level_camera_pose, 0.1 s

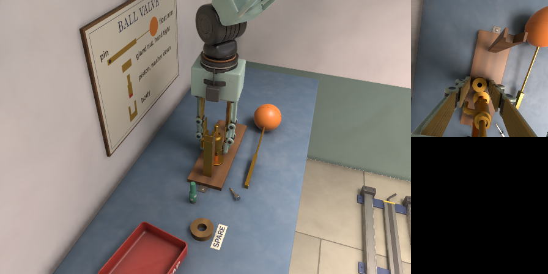R 39 604 731, 0 100 0, 97 0 -25, 52. Camera 645, 1 63 78, 100 -2 0
R510651433500600500597500475052

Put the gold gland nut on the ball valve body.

R510651433500600500597500475028
